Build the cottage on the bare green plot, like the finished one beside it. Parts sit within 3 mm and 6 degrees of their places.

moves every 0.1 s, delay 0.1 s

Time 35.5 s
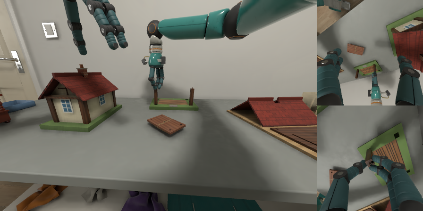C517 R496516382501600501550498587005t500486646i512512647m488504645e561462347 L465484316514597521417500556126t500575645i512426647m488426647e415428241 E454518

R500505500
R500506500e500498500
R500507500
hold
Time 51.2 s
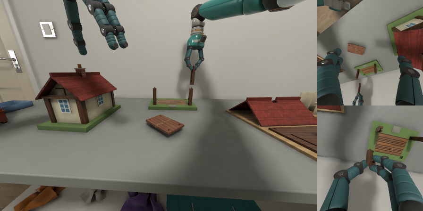C517 R544493402498600499402498480005t500487645i512513647m488505645e580448337 L465484316514597521417500556126t500575645i512426647m488426647e415428241 E454518

R498506503500492500500
R496510504500488500500
R495513505499484500500
R496515506499481500500
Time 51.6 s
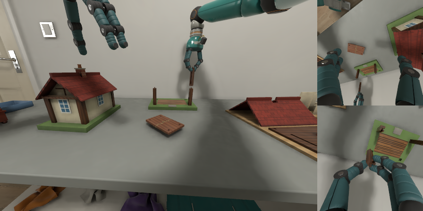C517 R543496403498600499406497466005t500487645i512513647m488505645e579450339 L465484316514597521417500556126t500575645i512426647m488426647e415428241 E454518

R495515506500481500500
R495514506500481500500
R495514506499481500500
R495515507499481500500
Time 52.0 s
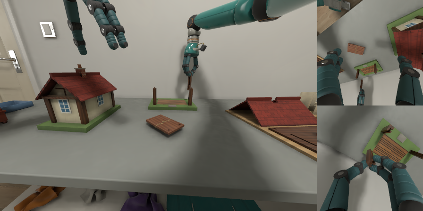C517 R541503406498600497420497440005t500487645i512513647m488505645e575454342 L465484316514597521417500556126t500575645i512426647m488426647e415428241 E454518

R495516507500481500500
R496517506500482500500
R496517505499483500500
R496518504499486500500
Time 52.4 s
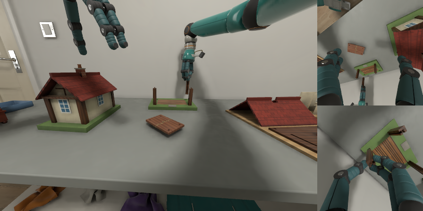C517 R539510408499600496440496420005t500487645i512513647m488505645e571459344 L465484316514597521417500556126t500575645i512426647m488426647e415428241 E454518

R498516503500491500500
R500510501
hold
R500499500
